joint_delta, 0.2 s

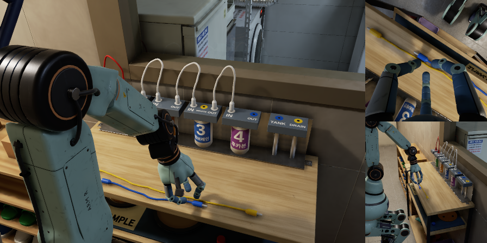R joints 4 -16 142 -23 33 -73, 292 -76 51, 15 -24 -96, 4 97 -24, 25, tips 0 -21 146, 17 11 146, -18 10 146. Torso joints 53. Base. Camera -277 -303 718, 76 31 -57, 34 -94 -5

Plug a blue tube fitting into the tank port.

R517534499489464501501t500500500i500500500m500499499 B500500500
